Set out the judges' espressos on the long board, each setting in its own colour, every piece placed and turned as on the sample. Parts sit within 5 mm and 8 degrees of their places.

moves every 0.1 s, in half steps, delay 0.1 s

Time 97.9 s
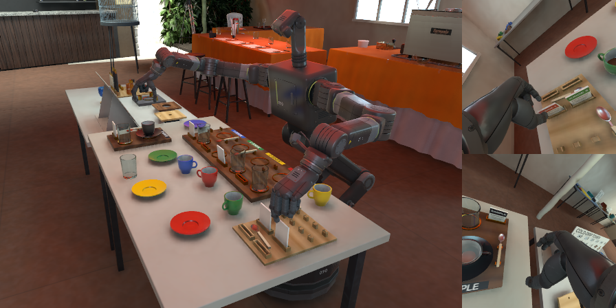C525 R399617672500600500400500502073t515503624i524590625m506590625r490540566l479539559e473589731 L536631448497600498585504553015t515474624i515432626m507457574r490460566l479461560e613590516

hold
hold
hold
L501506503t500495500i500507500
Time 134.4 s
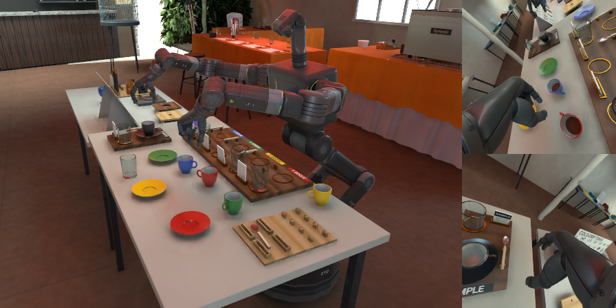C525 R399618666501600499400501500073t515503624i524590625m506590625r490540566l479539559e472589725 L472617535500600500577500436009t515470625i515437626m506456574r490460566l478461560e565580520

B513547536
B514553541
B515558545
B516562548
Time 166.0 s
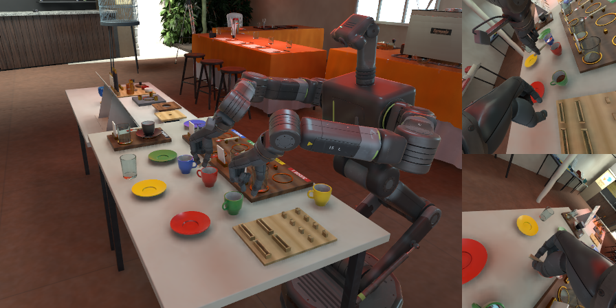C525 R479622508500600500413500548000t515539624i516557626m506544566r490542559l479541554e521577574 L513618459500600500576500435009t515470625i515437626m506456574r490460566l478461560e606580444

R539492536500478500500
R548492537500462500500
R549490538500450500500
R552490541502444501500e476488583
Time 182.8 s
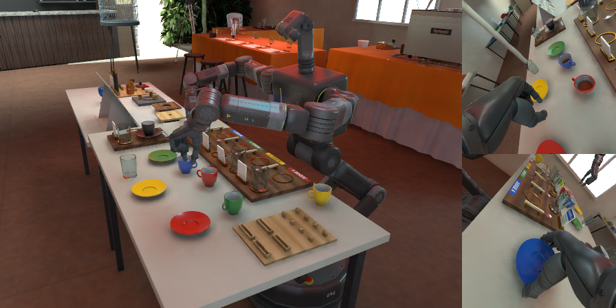C525 R457651686499600495522495403096t516485621i521611622m504608625r487605621l472601603e519588737 L469618505500600500575500434009t515470625i515437626m506456574r490460566l478461560e561580489

R515452485500484500500
R525450471500472500500
R535454458500460500500
R544462447501452498500
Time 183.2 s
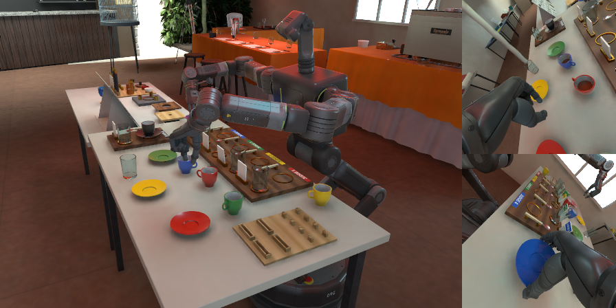C525 R461642682500600495537495407096t514484621i521610622m504608625r487605621l472601603e518588736 L469617505500600500575500434009t515470625i515437626m506456574r490460566l478461560e561580489

R551468439501446498500
R555476434503444499500
R556482432503444499500
R556486432501444498500
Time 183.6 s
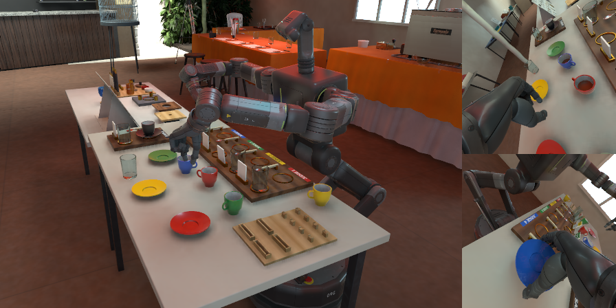C525 R470637671502600496567496426096t514484621i521610622m504608625r488605621l472601603e511590733 L469617505500600500575500434009t515470625i515437626m506456574r490460566l478461560e561580489

R559490431501444498500
R559494431503444499500
R559498431502444501500t498509502r501495501e434504451
R554504438500448500500
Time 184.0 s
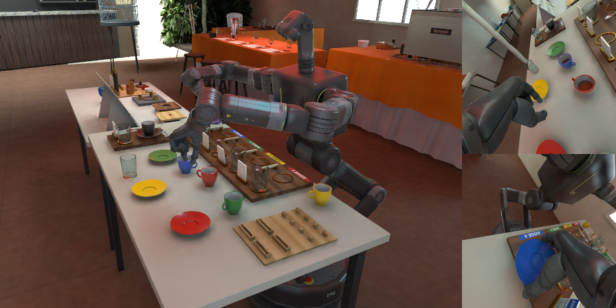C525 R483636654504600500593496463096t514484621i521610622m504608625r488605621l472601603e499592726 L469617505500600500575500434009t515470625i515437626m506456574r490460566l478461560e561580489

R547510444500454500500
R538520455501466498500
R528526468501478498500
R518526483500490500500
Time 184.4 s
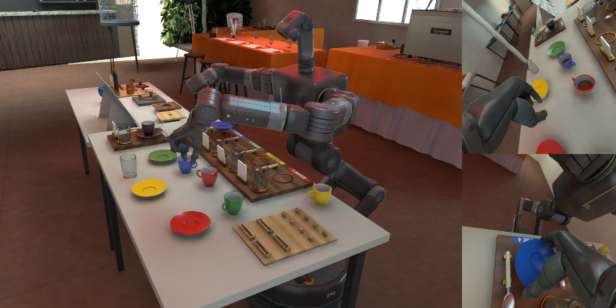C525 R492639643504600502600496493096t514484621i521610622m504608625r488605621l472601603e487593715 L469618505500600500575500434009t515470625i515437626m506456574r490460566l478461560e561580489

R509522493
hold
R502502501t499508502r501494502
hold
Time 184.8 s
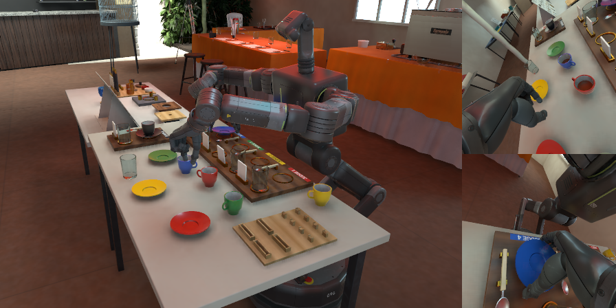C525 R494643642504600502600496496096t514484621i521610622m504608625r488605621l472601603e485595712 L469617505500600500575500434009t515470625i515437626m506456574r490460566l478461560e562580489

hold
Rr500496501
hold
hold
hold
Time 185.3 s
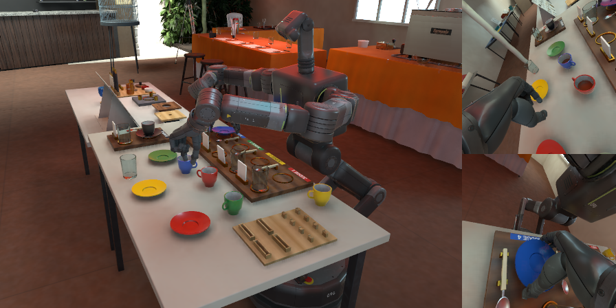C525 R494643642504600501600496496096t515483621i521610622m504608625r487605622l472601603e485595712 L469617505500600500575500434009t515470625i515437626m506456574r490460566l478461560e562580489

hold
R502498501
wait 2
R502498501
R502500501510500498500
R504504500518500494500
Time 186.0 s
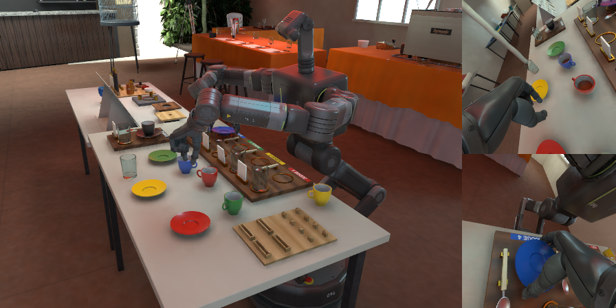C525 R494643642504600502600496496096t515483621i521610622m504608625r487605622l472601603e485595712 L469617505500600500575500434009t515470625i515437626m506456574r490460566l478461560e562580489

R503506497514500497500
R503508499
R502508501500500500500
R504506502
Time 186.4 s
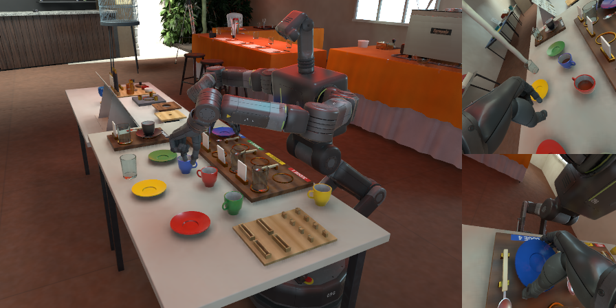C525 R494645642506599510600495495096t515483621i521610622m504608625r487605622l472601603e482596709 L469618505500600500575500434009t515470625i515437626m506456574r490460566l478461560e561580489

R502504501
R502504501
hold
hold
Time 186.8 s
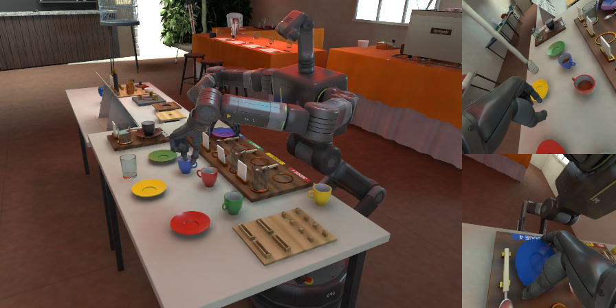C525 R494647643506599510600494495096t515483621i521610622m504608625r487605622l472601603e483597709 L469617505500600500575500434009t515470625i515437626m506456574r490460566l478461560e562580489

Rt498507501i500492502m500494501r501496501l500499501
R502498501t499502501i500498501m500498501r500499500l500500501
Rt500499500i500501500m500501500r500501500l500501500
R503494499t500499499i500501499m500502499r500502500l500502499
R503486499t500500499i500502498m500502498r500502499l500503498
